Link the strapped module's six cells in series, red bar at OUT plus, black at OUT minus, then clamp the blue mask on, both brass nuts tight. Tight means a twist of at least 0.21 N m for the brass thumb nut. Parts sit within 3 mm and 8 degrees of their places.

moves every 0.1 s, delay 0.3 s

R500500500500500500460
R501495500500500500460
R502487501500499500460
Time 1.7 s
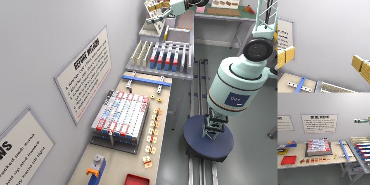C544 R518599535408537515512490599176e639462493

R503485491499496498460
R504491475499492495460
R504500459499489494460
R504509451499488494460
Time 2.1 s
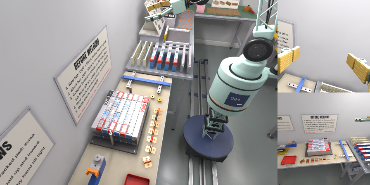C544 R518595533408538513510490599136e644460490

R502517449499488494460
R502521449500487494460
R503523449499486493460
R502523449499486494460
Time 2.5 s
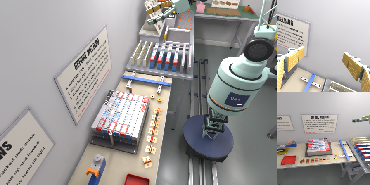C544 R520599512411546498492490599106e649459484

R501524449499486494460
R501525450499486494460
R502525451499486494462
R502525451499485494500
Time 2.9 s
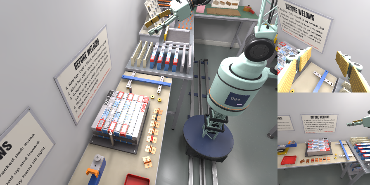C544 R521607493416553485477491597070e644459483

R502525450499485494500
R502525450499485495500
R501525449499485495500
R501525450499485495500
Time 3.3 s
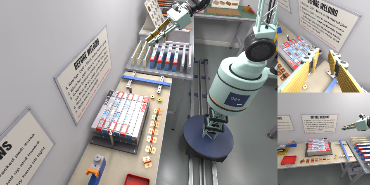C544 R522617473425559471459493591032e635461481

R502525450500484495500
R503525450500484495500
R502525450500485496500
R502525451500485496500
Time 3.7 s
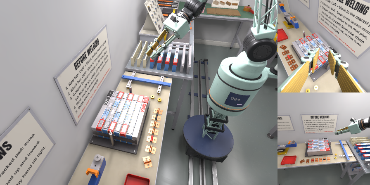C544 R523629449438565456439496579032e623465478

R502525451500485496500
R502526451500485497500
R503527452500485497500
R502529453500485497500
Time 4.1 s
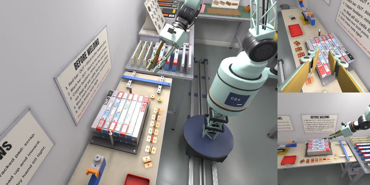C544 R524639429452569446424498566032e610470472

R501531455500486497500
R502534456500487498500
R502537459500488498500
R502539462500489499500
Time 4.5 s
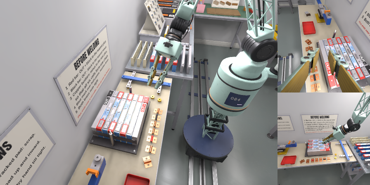C544 R525652409466572440413501549032e595478464

R502542465500490499500
R501544467500491499500
R501547472500492500500
R501548476499493500500
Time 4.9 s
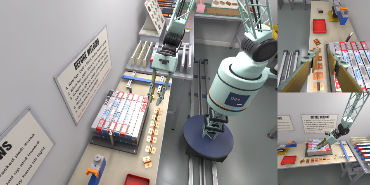C544 R525666395476573436407502537032e578490454

R502551480499495500500
R501553484500496501500
R501552488
R500549492500499502500
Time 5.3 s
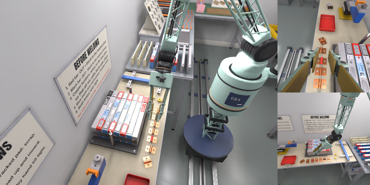C544 R526689384485574434403503526032e560508444

R500541496501499502500
R500529499
R501517500
hold
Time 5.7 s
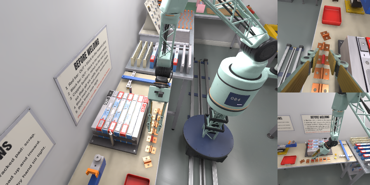C544 R526708381485574434403501523032e547526439

hold
hold
R499501500
R498504497
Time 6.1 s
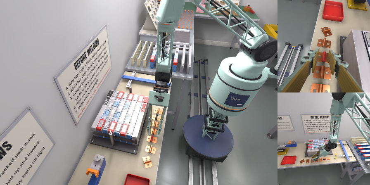C544 R526710381485574434403500523032e544530438

R496508494
R495511492
R496512493
R498511496
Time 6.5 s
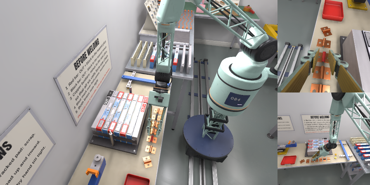C544 R526712380485574435403500523032e544532436

R499510498
hold
R500502500
hold
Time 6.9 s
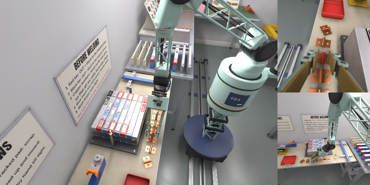C544 R524717378485574434403500523032e541536434

R500500500500500500468
hold
hold
hold
hold
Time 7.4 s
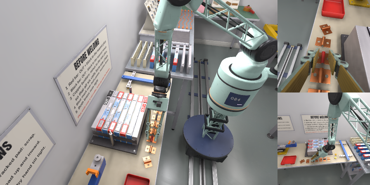C544 R524717378485574434403500523031e541537434

hold
hold
hold
R500492500
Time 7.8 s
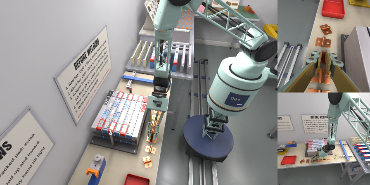C544 R524717378485574434403500523012e541537434

R500482500
R500469503
R500460506
R498454513
R496454520
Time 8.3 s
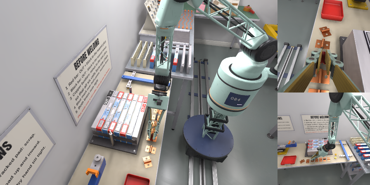C544 R524710378484574435403500523012e545530435

R493460529
R492466537
R490475544
R490482548
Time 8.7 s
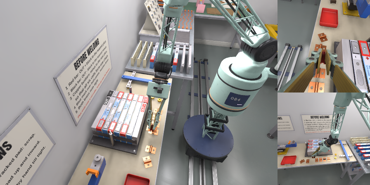C544 R523692386484574435403499524012e556513445

R489490550
R489494552
R488499552
R489502551
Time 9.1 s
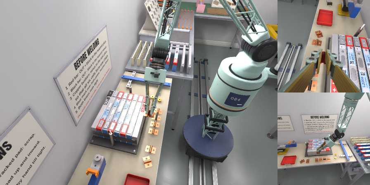C544 R519683405484574434403500523012e560506462

R490505548
R491505545
R493505534
R495503522
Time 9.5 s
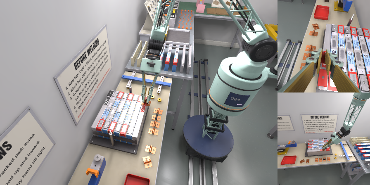C544 R514683426485573434403500523012e559508479

R497502510
hold
hold
hold
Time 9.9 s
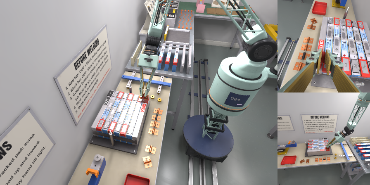C544 R512684437485574434403500523012e558509487

R500505500
R500509500
R500511499
R500508500
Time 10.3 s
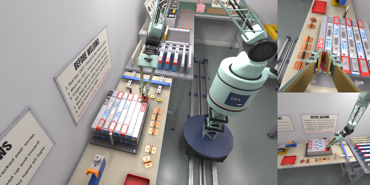C544 R512686437485574435403500523012e558509487

R500507500
R500506500500500500520
R500504500
hold
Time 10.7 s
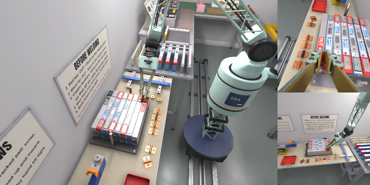C544 R512689437485574434403500523012e555513487

hold
hold
hold
R500493500
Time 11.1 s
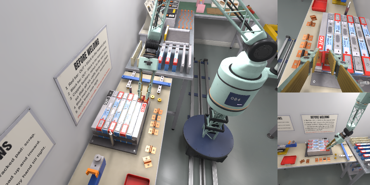C544 R512690437485574434403500523032e555514487

R500485500500501501500
R502478499500501502500
R505476496500500503500
R516478488499500503500
R529484480498499503500
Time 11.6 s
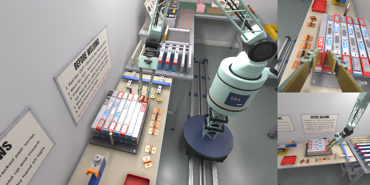C544 R512686437483574434403499524032e559509487

R537497475
R538508474498498499500
R535522476498498497500
R528533482498498497500
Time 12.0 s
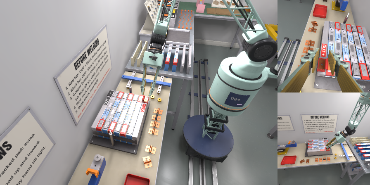C544 R520678431480572434403495524032e565502482

R517543488499499497500
R507548495500500497500
R503547499
R501541500501501499500
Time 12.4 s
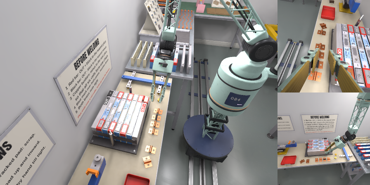C544 R534688422482572433403497522032e555512478

R500531501
R500520500
R501509501
hold
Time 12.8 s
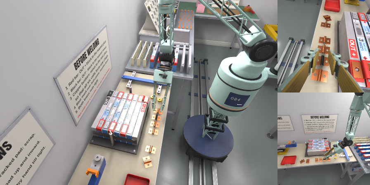C544 R535707421484572433403500523032e542530479

R500500500
hold
hold
hold
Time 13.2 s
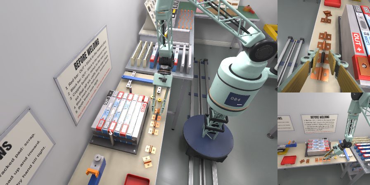C544 R535711421483572433403499524032e540532479

R500504497
R499508494
R498511493
R499512495
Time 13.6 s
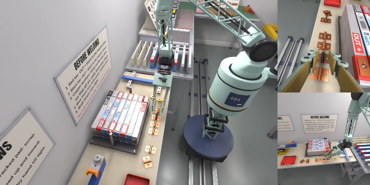C544 R535711421483573433403499524032e540532478

R499511497500500500500
R499509499
hold
hold
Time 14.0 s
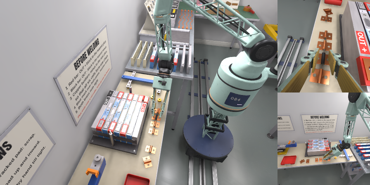C544 R534716418484573433403500523032e537537476

R500500500
R500500500500500500468
hold
hold
hold
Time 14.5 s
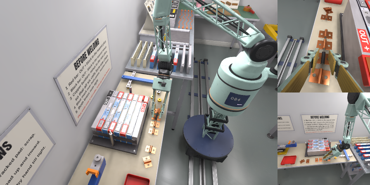C544 R534717418484573433403500523032e536538476

hold
hold
hold
hold
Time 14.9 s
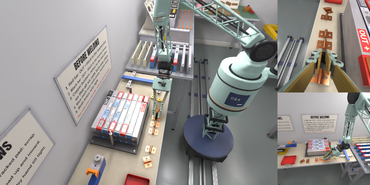C544 R534717418484573433403500523012e536538476

R500492500
R500481500
R500466500
R499455500
R497449502
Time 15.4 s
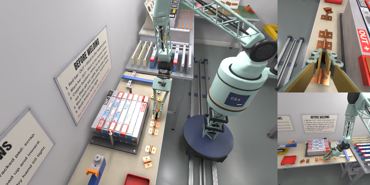C544 R534715418484573433403500523012e538535476

R492448504
R482451507
R472456511
R462467516499500500500
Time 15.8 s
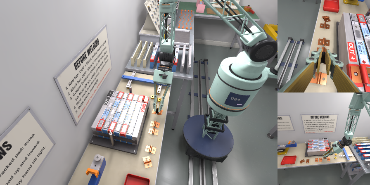C544 R533696419483573434403499524012e553514475

R455478519
R450490520
R449497521500501502500
R449501521
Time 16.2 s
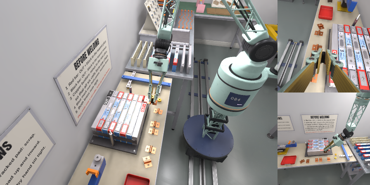C544 R521679424484573434403500523012e563503478

R449503521
R448503521
R448503521
R449504520500502503500
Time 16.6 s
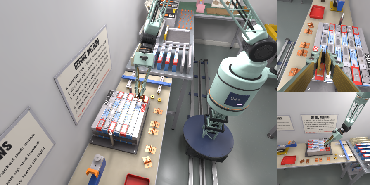C544 R499678433485573434403500522012e558509484

R449505520
R451506519
R456508518
R468510512
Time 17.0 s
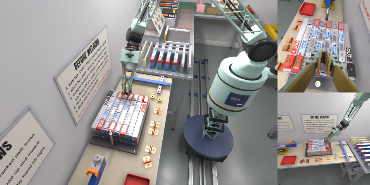C544 R478680442485573434403500522012e551519489

R481510507
R492506502
R498502500500502502500
hold
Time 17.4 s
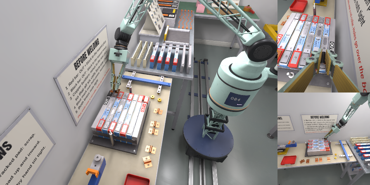C544 R462683449485573434403500522012e545528492

hold
R498504500
R496508501
R496511501
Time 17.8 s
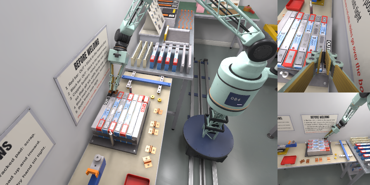C544 R461684449481573434403498525012e545528492

R498510500
R499508500
R499506500500501500520
R500504500
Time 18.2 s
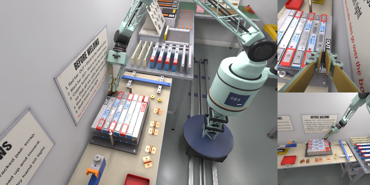C544 R459688449482573434403498524012e543531492

hold
hold
hold
hold
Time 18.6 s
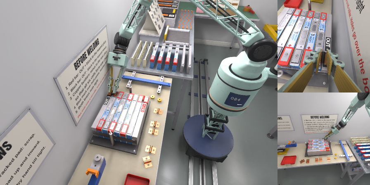C544 R459690449482573434403498525032e542532493

R500492500
R501483500
R506475499500500502500
R513474498499500503500
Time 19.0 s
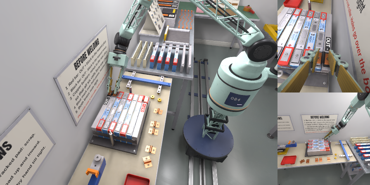C544 R459689449482573434403498525032e542532492

R528475495498500503500
R542477492498501502500
R550480490497501501500
R552484490
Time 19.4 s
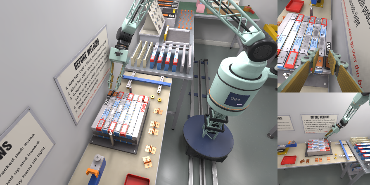C544 R465679448479571433403495525032e549521492

R552488490498500499500
R554490489498499498500
R555492489498499498500
R553494489498499497500
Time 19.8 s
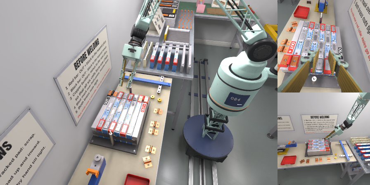C544 R490671444474569432405493529032e561508491

R554499488498499497500
R553505488499499497500
R551515489500500497500
R549524490500499496500
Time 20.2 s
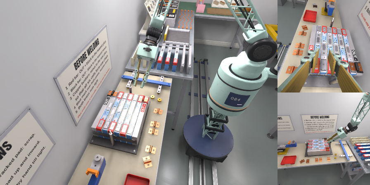C544 R510669440473568432405494531032e569500490

R541536492501499495500
R533543493502498495500
R526549494503498495500
R518552496503498496500
